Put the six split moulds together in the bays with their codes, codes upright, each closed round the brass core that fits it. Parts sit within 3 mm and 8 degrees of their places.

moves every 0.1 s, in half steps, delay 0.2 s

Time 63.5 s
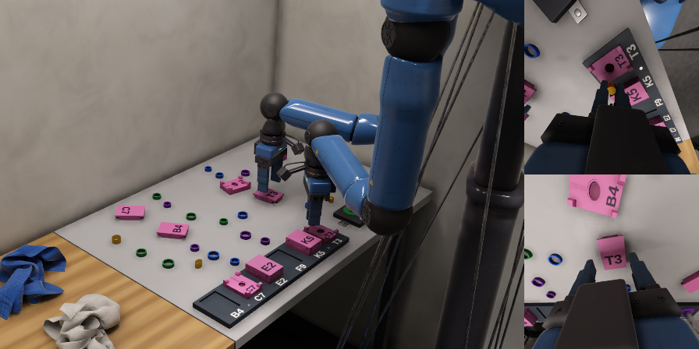C528 R521732677500600500551501586063e598673655 L551727626500600500510500401016e575674551

L504512502
L500508500
L500504500
L500502500
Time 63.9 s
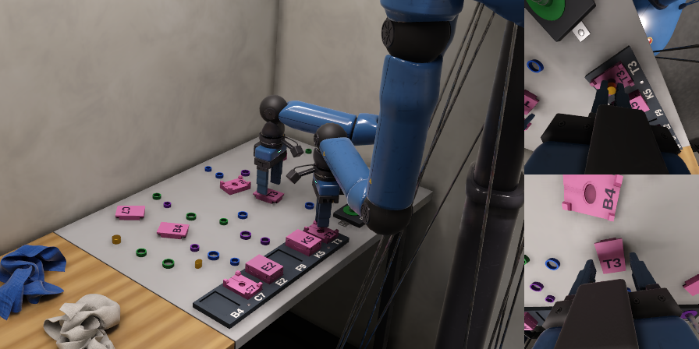C528 R521733677500600500551500586063e598673655 L554730628500600500510500401016e575674551

hold
hold
R500510500 L500504500
R502520499 L500510500
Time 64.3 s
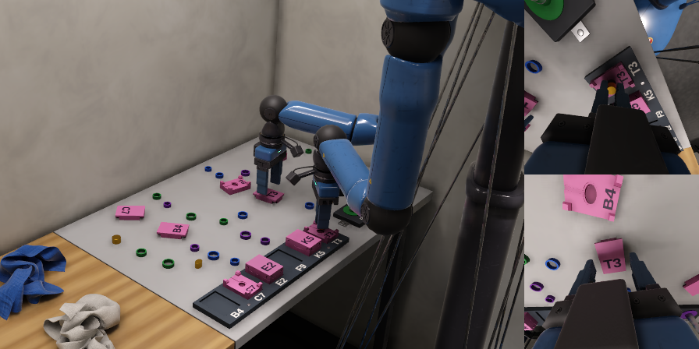C528 R521733677500600500551500586063e598673655 L554731628500600500510500401016e575674551

R502526499 L500512500
R500526500500500500480 L500512500
R500520500 L500510500
R500510500 L500508500
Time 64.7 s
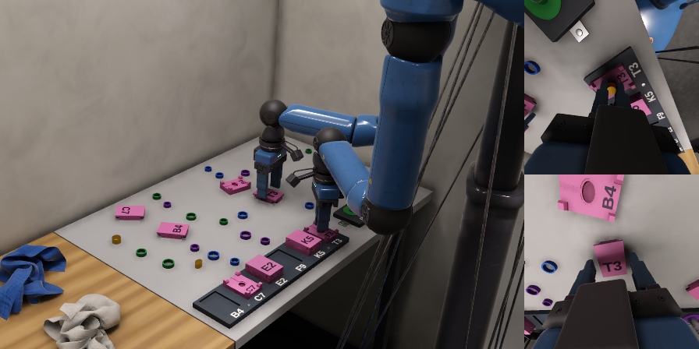C528 R521738677500600500551500586063e598673655 L554733628500600500510500401016e575674551

R500504500 L500510500
L500512500
R500500500
hold
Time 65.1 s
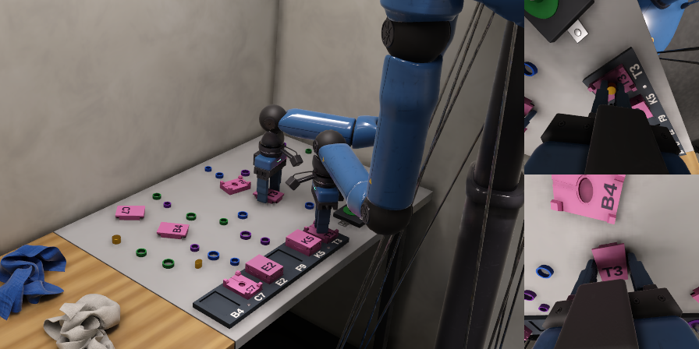C528 R521740677500600500551500586049e598673655 L554735628500600500510500401016e575674551

hold
hold
hold
L500502500500500500510
L500500500500500500509
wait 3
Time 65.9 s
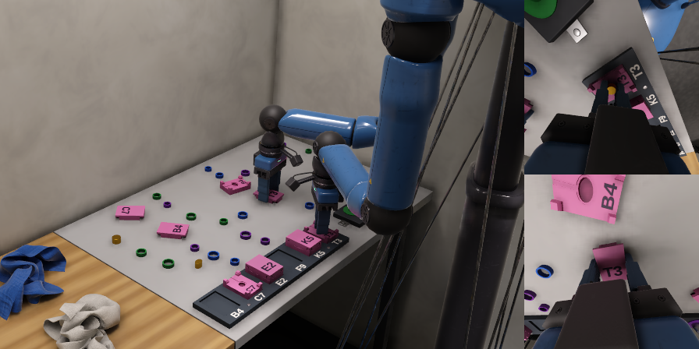C528 R521740677500600499551500586047e598673655 L554735628500600500510500401017e575674551

R500498500 L500498500
R500490500 L500486500
R502480499 L499474498
R505466493 L493470488
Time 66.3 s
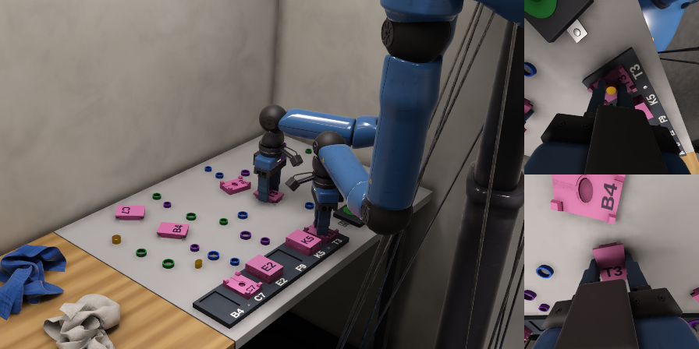C528 R521739677500600500551500586047e598673655 L553734628500600500510500401025e575674551

R510456481500502500500 L484472474
R525456458500504500500 L470478454
R539462437500506500500 L459484440
R551478420500506500500 L453492430
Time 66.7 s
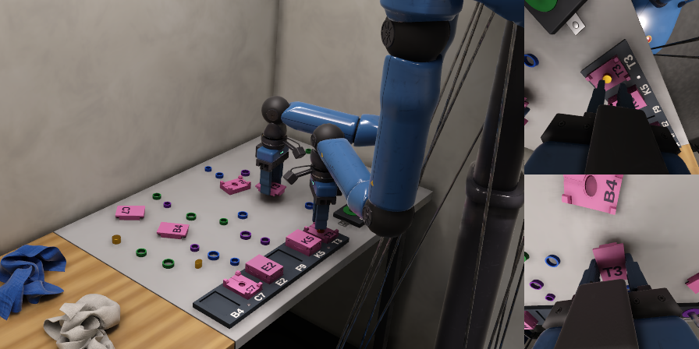C528 R524731673500600500552500585047e602674654 L550728622500600500510500401025e576674547

R557492409500508500500 L449498425
R560500407499508498500 L447500422
R559502408499508498500 L448500424
R557502409499508498500 L446500425
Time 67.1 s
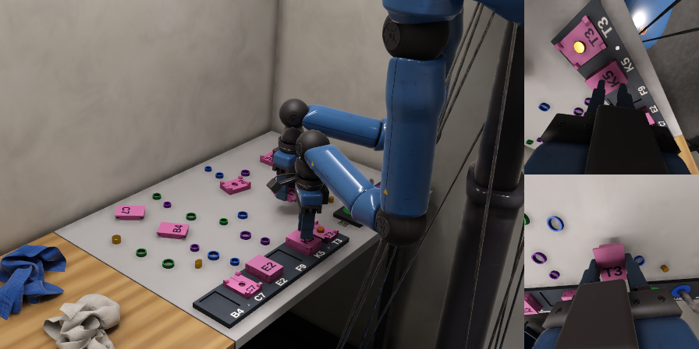C528 R536728654500600501557500582047e616674651 L539727606501600500510500401025e582673539

R556500410497508500500 L445500423
R551500420498506501500 L445500423
R542502432498506501500 L449500425
R529504450 L454500434
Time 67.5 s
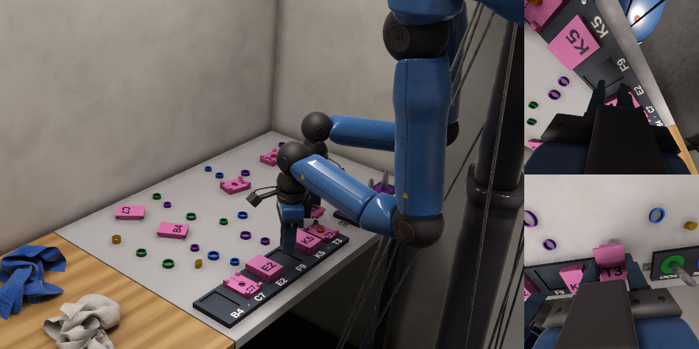C528 R549728635500600501561500579047e626672656 L528727589501600500510500401025e589672538

R519506466499502498500 L460502445
R510510484 L469502459
R502510496 L477500469
R500508500 L486500480
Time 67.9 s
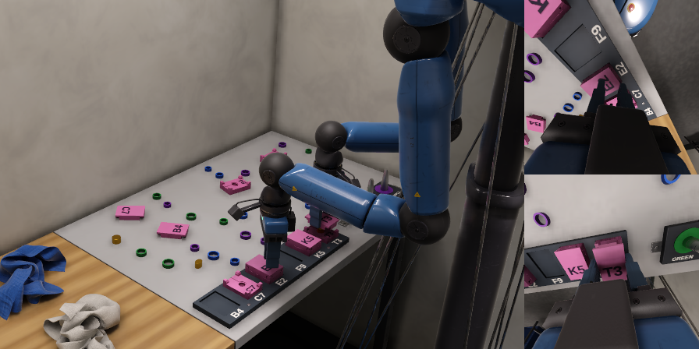C528 R554729627500600500563500578047e627672659 L519727577501600500510500401025e591672542

R500504500 L491500489
R500502500
L499498498
hold
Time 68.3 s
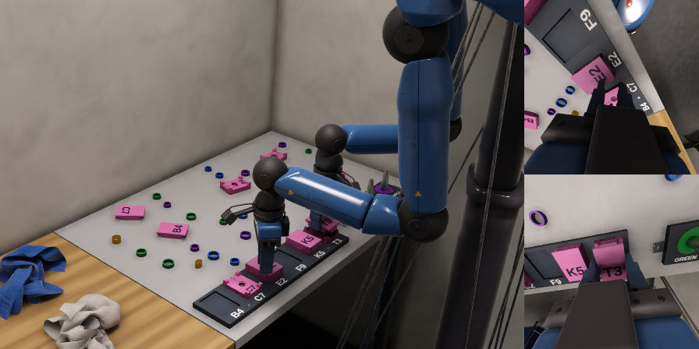C528 R554730627500600500563500578047e627672659 L517727574500600500510500401025e591672543

hold
R500504500
R500510500
R500510500
R500510500
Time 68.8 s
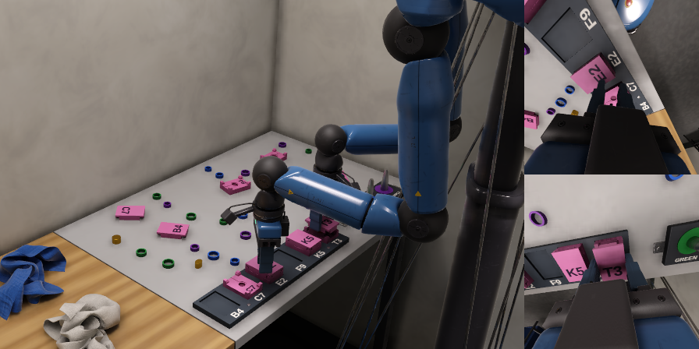C528 R554731627500600500563500578047e627672659 L517727574500600500510500401025e591672543

R499512498
R500512500
R500514500
R500512500
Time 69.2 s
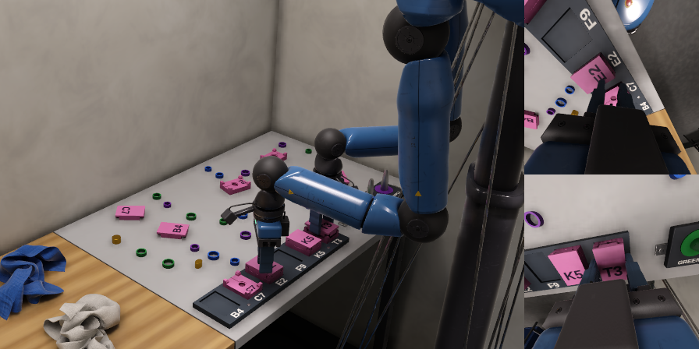C528 R554734627500600500563500578047e627672659 L517727574500600500510500401025e591672543

R500510500500502500500
hold
hold
R500506500500502500510
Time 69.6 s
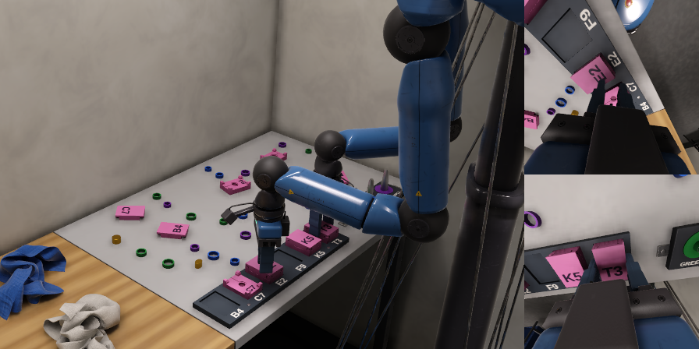C528 R554734627500600500563500578049e627672659 L517727574500600500510500401025e591672543

R500502500500500500509
hold
hold
R500498500
R500494500 L500500500500500500503
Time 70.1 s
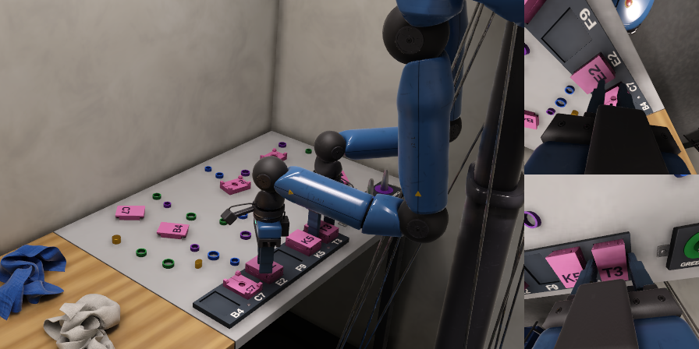C528 R554735627500600500563500578058e627672659 L517727574500600500510500401025e591672543

R500482500 L502502506501496502500
R498468504500502500505 L506504513500488503500
R495472522500510500500 L512504524500478503500
R490484544500518500500 L518504537499466506500
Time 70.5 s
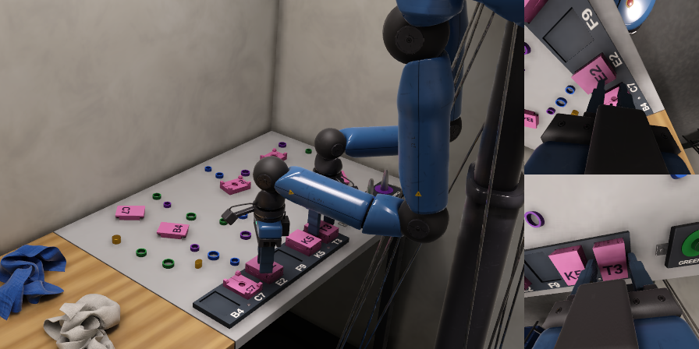C528 R553731628500600500563500577058e627672659 L518727575499600500515500401028e591672542

R486492565500526500500 L524502555498450507500
R482496576502532499500 L530500568496438508500
R480500583502534499500 L532500574495432509500
R479500587500536500500 L535500577494428508500
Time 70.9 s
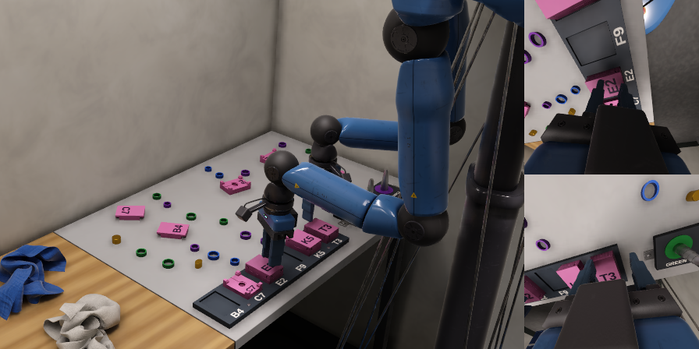C528 R550728641500600499577500564063e629672655 L523728586495600497548500412028e589672539

R477500591501538502500 L539500579492424506500
R475500596503538500500 L542498582491422508500
R476500597502538499500 L543498584489420506500
R477500599502540499500 L543498584490420503500
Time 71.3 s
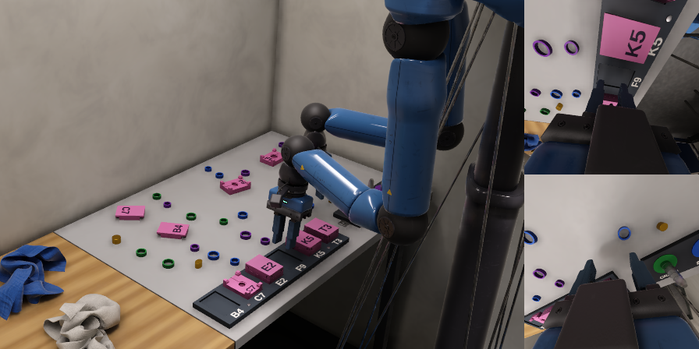C528 R545729660500600499591500540063e624673650 L531728604492599486587500451028e578674544

R476500597503540500500 L544498585490420500500
R476500597503538500500 L545498587489418499500
R476500597501538502500 L547498586487418497500
R476500597500540500500 L548498587489420496500
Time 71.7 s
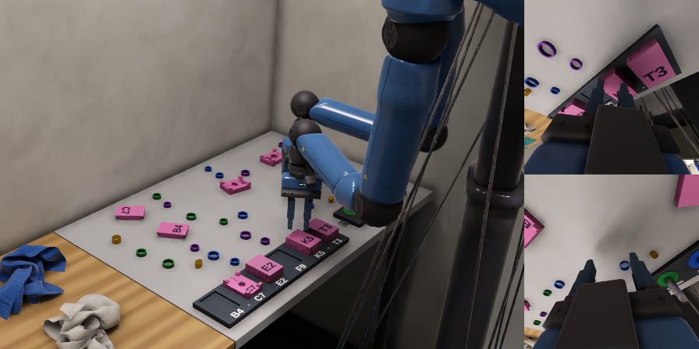C528 R540729681500600500599500512063e613674650 L540728623502597476599500510028e570673563

R476498597502540499500 L547498588489420493500
R476498597502540499500 L548498590491418492500
R475500596503540500500 L548498590492418491500
R476500594503538500500 L548498593494420489500
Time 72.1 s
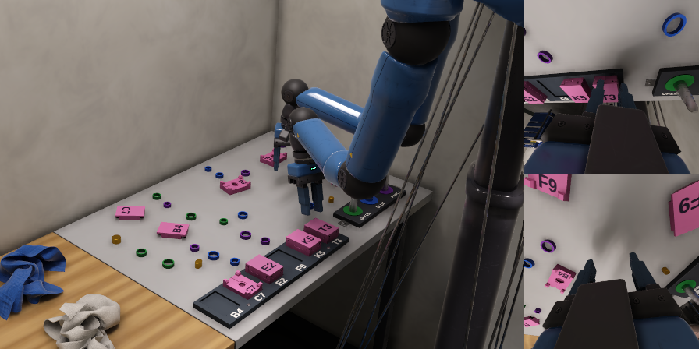C528 R535729700500600499599500485063e603674656 L549728640519595474581500559028e565669577

R478498593500538500500 L545498593495420488500
R478498593500538500500 L544498591495422488500
R479502585501534502500 L538500585498430488500
R483506571503528500500 L532504574501438492500
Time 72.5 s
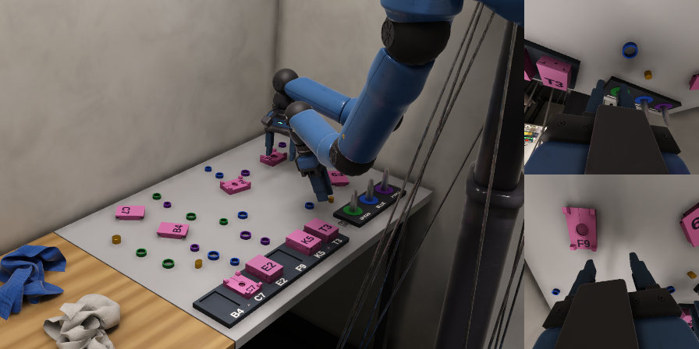C528 R529729723500600499589499454063e588669671 L561727662540591488526501596028e561661594

R488510549502520499500 L522510552502454493500
R493514529500512500500 L514516533503472495500
R496514514501506502500 L505518516503486497500
R498512504 L501512504
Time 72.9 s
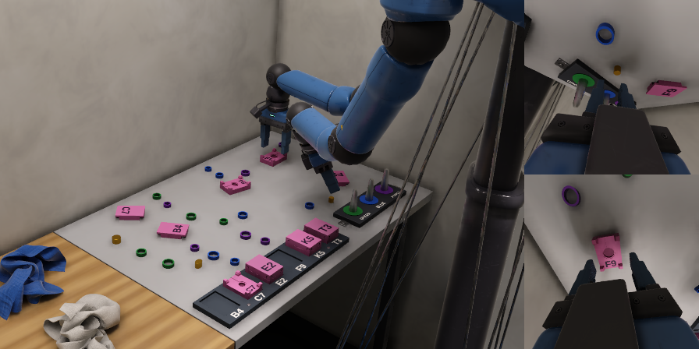C528 R526731735501600499580499440063e582665679 L566730674547588503492501600028e561659598

L498506501
R502502499
hold
hold
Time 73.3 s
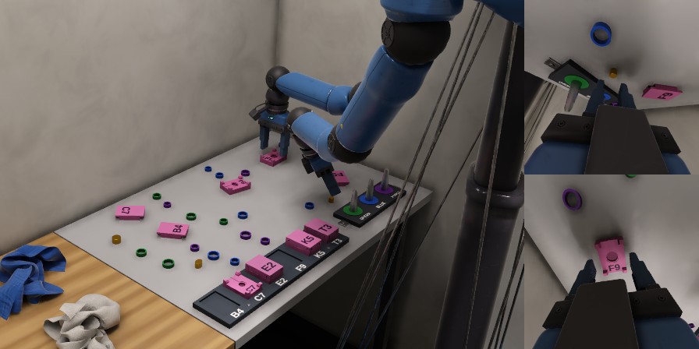C528 R526733736500600500579500439063e582665680 L567731675547588505490500600028e561659598

R500508500 L500508500
R502516499 L500516500
R502520499 L500520500
R500520500500500500490 L500520500500500500489
R500516500 L500516500
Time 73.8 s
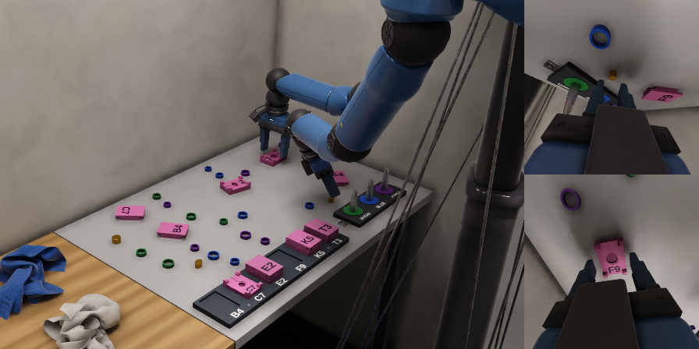C528 R526735736500600500579500439063e582665680 L567734675547588505490500600028e560658599

R500510500 L500510500
hold
hold
R500498500500500500491 L500498500500500500489
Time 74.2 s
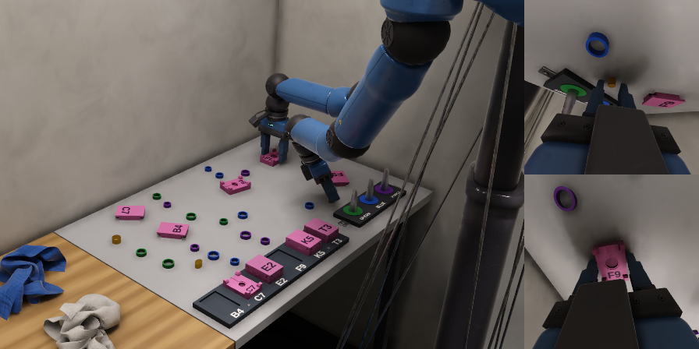C528 R526739736500600500579500439053e581665680 L566737675547588505490500600019e560657601

hold
hold
hold
hold
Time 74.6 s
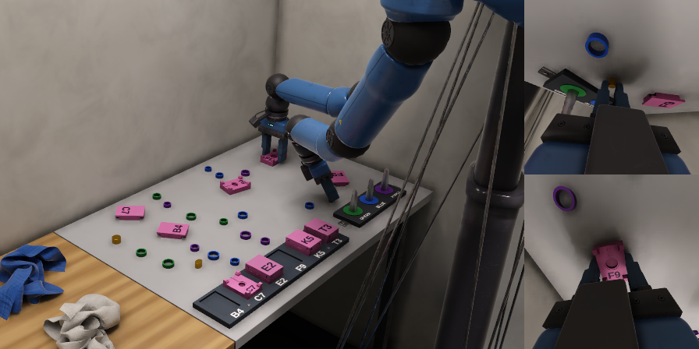C528 R526739736500600500579500439047e581665680 L566737675547588505490500600013e560657601

hold
R500490500 L502490499
R500478497 L500478497
R500464487500498500500 L495466491500498500500
R501454473500492500500 L489458480500496500500
R502454442500482500500 L476456458500490500500
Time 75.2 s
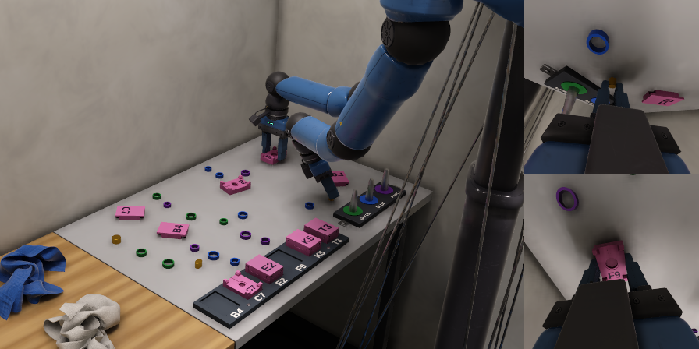C528 R526736735500600500579500439047e582665679 L566734675547588505490500600013e561659598

R501464409500472500500 L464462434499486498500
R500480386500464500500 L453480414499482498500
R501494375499460498500 L445494405500480500500
R503500371499458498500 L445500401500480500500
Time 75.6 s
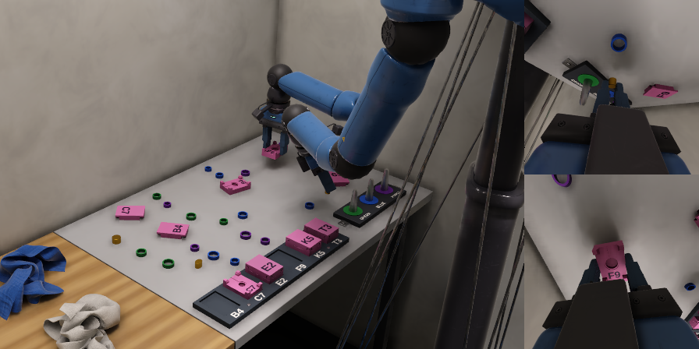C528 R526727721500600501588501453047e589670668 L560725664546588509482500598013e562667582

R503502371500458500500 L444502403497480500500
R501502372498460501500 L444502403497480500500
R503502374497460500500 L444502403500480500500
R501500372497458500500 L444502403500480500500
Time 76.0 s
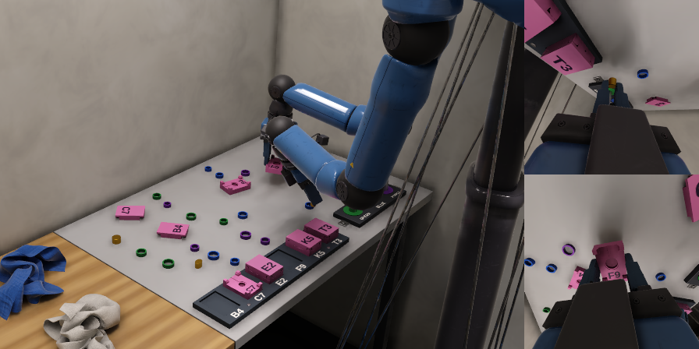C528 R527727693500600501598500482047e600673656 L548725643544588516466500594013e565672564

R500500371499458498500 L443502402498478501500
R500502371500458500500 L440502402498478501500
R501502372498458501500 L441502403498480501500
R503500371497460500500 L441502403497480500500
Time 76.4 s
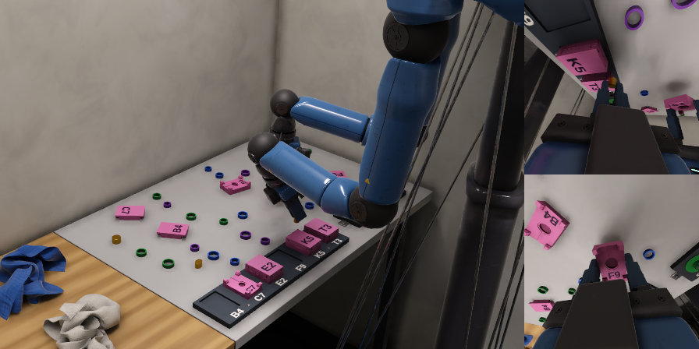C528 R528727665500600501599500514047e607674652 L536725622541588523452500587013e571674553

R500500371497460500500 L443502402499480498500
R499502372497458500500 L441502403500480500500
R500502371497458500500 L441502403498480501500
R500500371500460500500 L441502403498480501500
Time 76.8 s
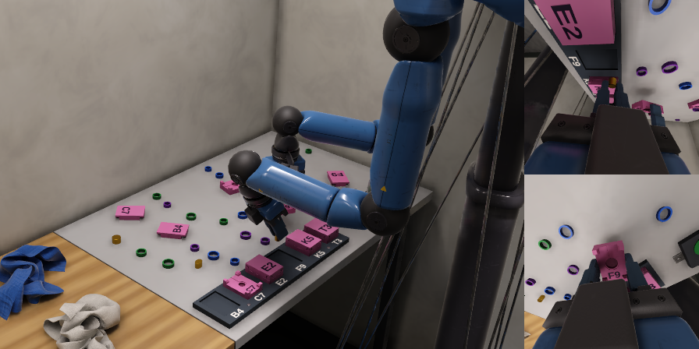C528 R529727637500600501590500543047e606674651 L524725600538588529439500579013e574674550

R500500376500460500500 L444502406498480501500
R501504391497464500500 L452504416497482500500
R499510408497472500500 L457506429497486500500
R499518436499480498500 L469512450498490501500
